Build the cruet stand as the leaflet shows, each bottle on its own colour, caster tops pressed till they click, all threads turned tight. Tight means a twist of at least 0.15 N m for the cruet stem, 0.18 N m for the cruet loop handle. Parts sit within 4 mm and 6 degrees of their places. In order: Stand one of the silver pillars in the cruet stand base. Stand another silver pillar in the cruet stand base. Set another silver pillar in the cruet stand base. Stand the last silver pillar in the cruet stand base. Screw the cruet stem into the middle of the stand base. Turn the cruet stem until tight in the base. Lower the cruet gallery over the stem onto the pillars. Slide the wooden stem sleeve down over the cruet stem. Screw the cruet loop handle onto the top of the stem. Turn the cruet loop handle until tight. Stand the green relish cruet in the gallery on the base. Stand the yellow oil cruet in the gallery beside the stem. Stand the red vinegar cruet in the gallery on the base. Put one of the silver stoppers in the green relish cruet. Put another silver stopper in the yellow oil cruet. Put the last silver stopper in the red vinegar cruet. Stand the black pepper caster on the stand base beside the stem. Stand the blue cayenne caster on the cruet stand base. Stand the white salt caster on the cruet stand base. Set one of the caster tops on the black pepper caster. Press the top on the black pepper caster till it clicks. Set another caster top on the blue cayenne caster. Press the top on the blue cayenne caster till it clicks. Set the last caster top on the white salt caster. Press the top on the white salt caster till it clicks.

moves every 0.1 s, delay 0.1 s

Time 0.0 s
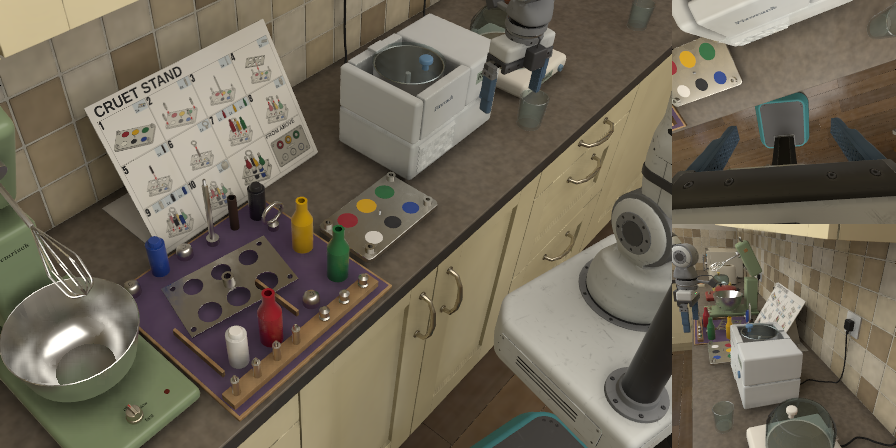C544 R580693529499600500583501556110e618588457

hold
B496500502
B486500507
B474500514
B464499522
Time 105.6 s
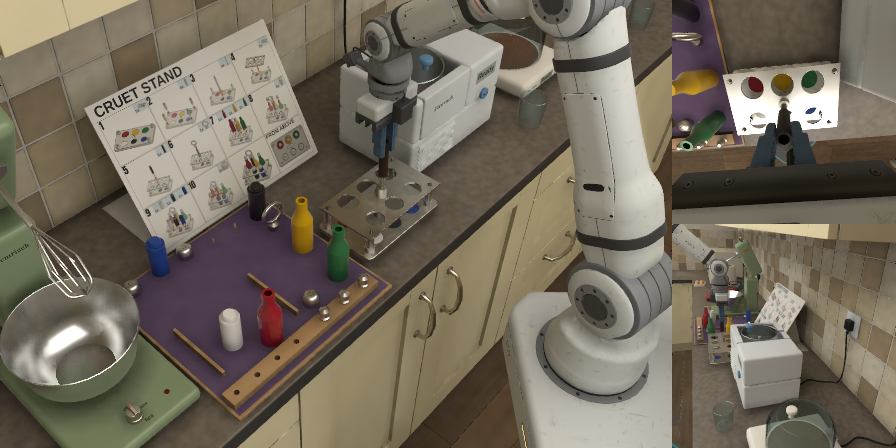C544 R523710511500600499567500574017e570599451

R500515500
R500509500
R500505500
hold
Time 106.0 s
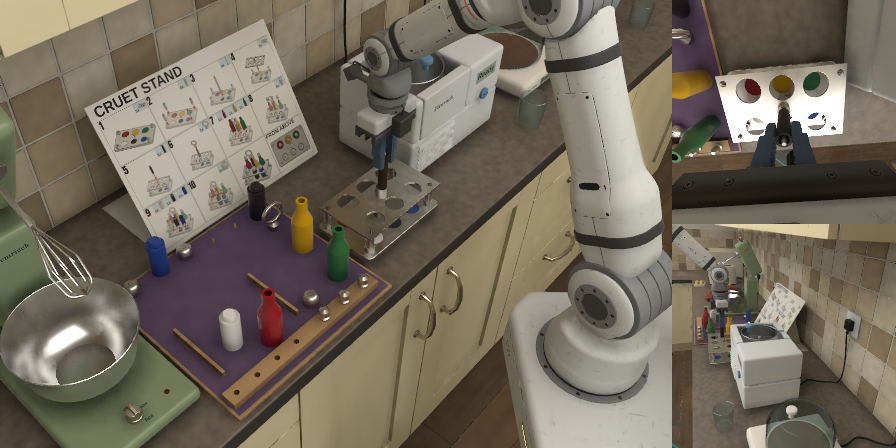C544 R523717511500600499567500574017e568601453

hold
R500500500
hold
hold
hold
R500500500500500500510
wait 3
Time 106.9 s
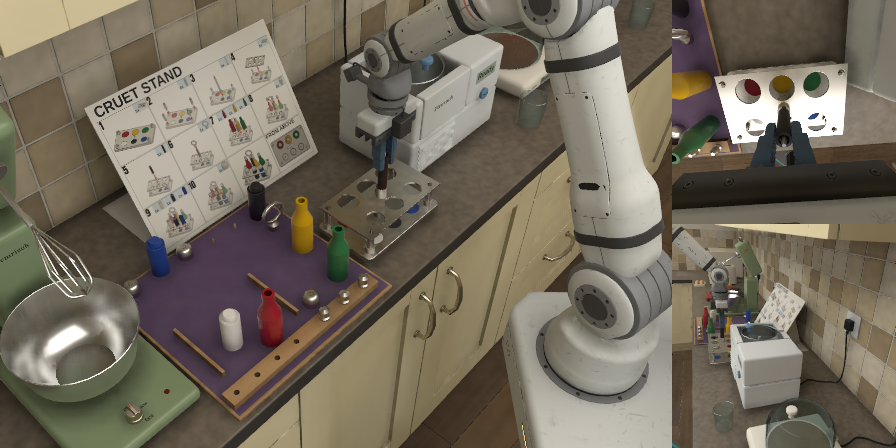C544 R523717511500600500567500574018e568601454

hold
hold
R500495500
R500483500
R494475499500496500500
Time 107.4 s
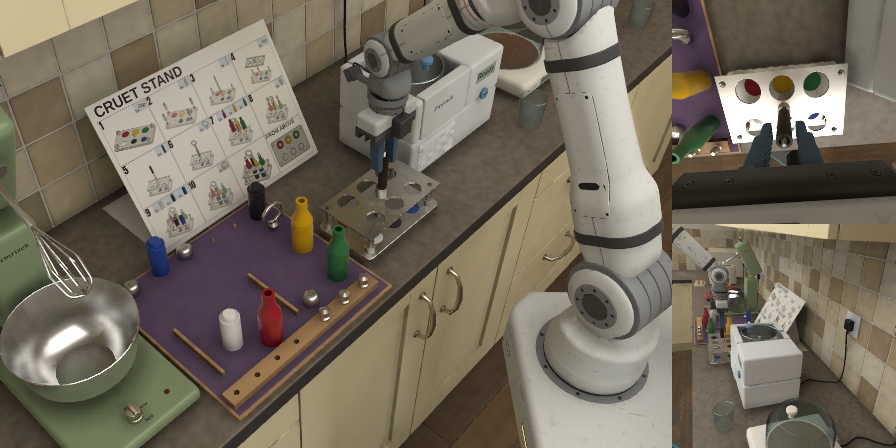C544 R523716511500600499567500574027e569601453

R479477497500487500500
R467488495500478500500
R463502494500473500500
R466511494500472500500
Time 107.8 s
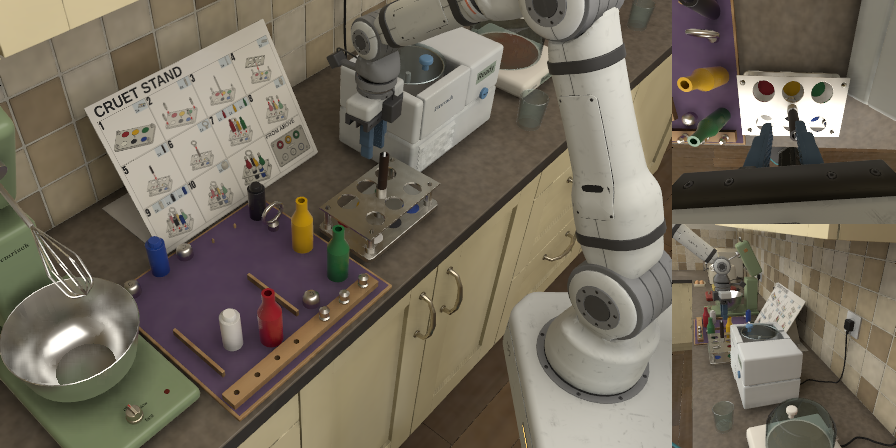C544 R516708510500600500554500584027e568600451

R468514495500471500500
R470515496499471500500
R471514496499471500500
R472514496500471501500
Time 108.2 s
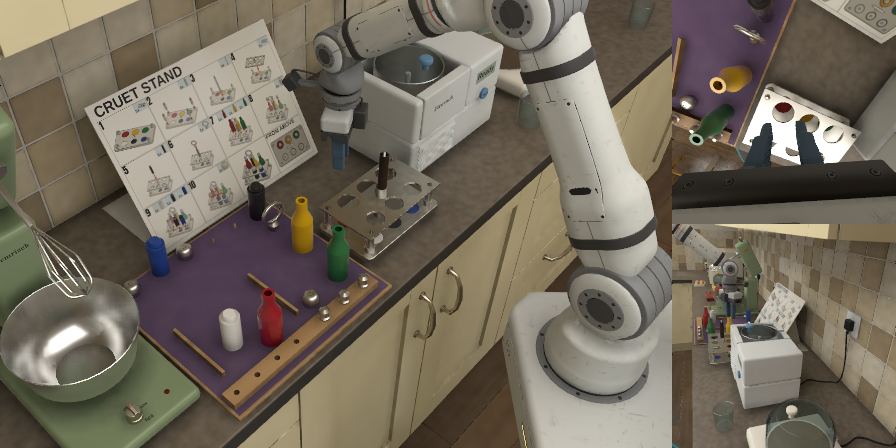C544 R502713508501600499515500599027e559605453

R472514495500471501500
R471514495500471501500
R470514496500471500500
R469515495500471500500
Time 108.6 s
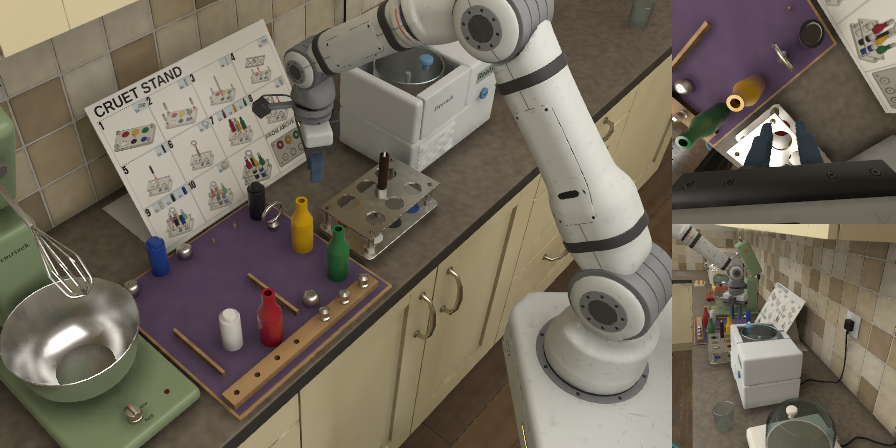C544 R490719506500600499473501596027e550610455

R468517495500472500500
R468518495500475501500
R473519496500480501500
R481517497500487501500
